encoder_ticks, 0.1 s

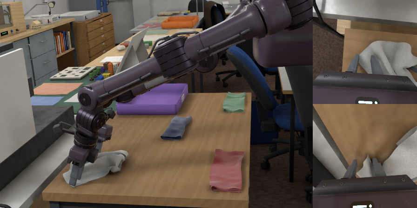R joints 45 -12 -11 32 -7 -60 128, 685 -18 23, 28 16 -95, -93 29 -22, 42. L joints 69 8 -99 33 -47 -8 109, 689 129 16, 34 -3 -94, -10 -99 0, 32. Torso joints 829. Base. Camera 275 1360 618, 12 -95 -29, -99 -10 -7
2559,1910,1928,2413,1967,1370,3508,42,2837,2142,920,2426,1514,1952,3286,32,829,0,0,2048

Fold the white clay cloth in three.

2568,1908,1930,2395,1969,1378,3506,38,2832,2135,919,2411,1517,1957,3282,29,829,0,0,2048
